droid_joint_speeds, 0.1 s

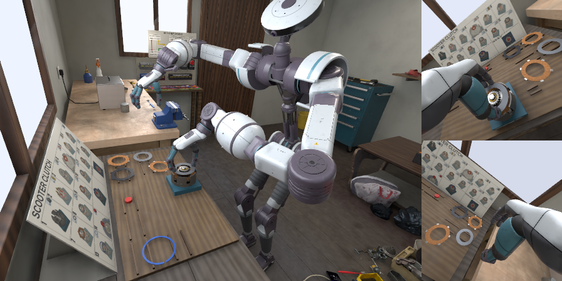R joints 145 82 -122 129 -115 63 -126, 600 -367 286, 0 1 -100, 100 0 0, 86, tips 22 5 153, 30 111 155, 6 112 154. L joints 86 36 -84 128 30 -91 83, 571 -13 118, 1 0 -100, -99 10 -1, 71, tips 21 -13 153, 30 -102 155, 6 -106 154. Torso joints 484. Base. Camera 953 734 647, -51 -74 -44, -84 53 8

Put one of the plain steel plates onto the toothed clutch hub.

[0.00, 0.00, 0.00, 0.00, 0.00, 0.00, 0.00, 0.28, 0.000, 0.000, 0.000, 0.000, 0.000, 0.000, 0.000, 0.000, 0.000, -0.02, 0.00, -0.01, -0.01, -0.03, 0.02, 0.00, 0.53, 0.000, 0.000, 0.000, 0.000, 0.000, 0.000, 0.000, 0.000, 0.000, 0.000, 0.000, 0.000, 0.00]
